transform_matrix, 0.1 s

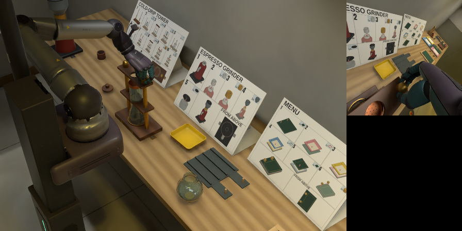R 416 216 289, 1 1 -100, 44 -90 0, 18, tips 15 29 124, 24 63 125, 6 60 125, -10 43 56, -22 42 51. Base. Camera -359 -1049 1377, 44 61 -65, 81 -59 0
matrix: 0.896 0.444 0.008 0.416 0.444 -0.896 0.005 0.216 0.010 -0.001 -1.000 0.289; gripper: 0.018; thumb: 0.015 0.029 0.124; index: 0.024 0.063 0.125; middle: 0.006 0.060 0.125; ring: -0.010 0.043 0.056; little: -0.022 0.042 0.051
base: 0.000 0.000 0.000

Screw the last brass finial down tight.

matrix: 0.989 -0.150 0.010 0.416 -0.150 -0.989 -0.001 0.217 0.010 0.000 -1.000 0.289; gripper: 0.003; thumb: 0.020 0.044 0.119; index: 0.022 0.054 0.122; middle: 0.006 0.055 0.123; ring: -0.010 0.044 0.056; little: -0.021 0.041 0.052
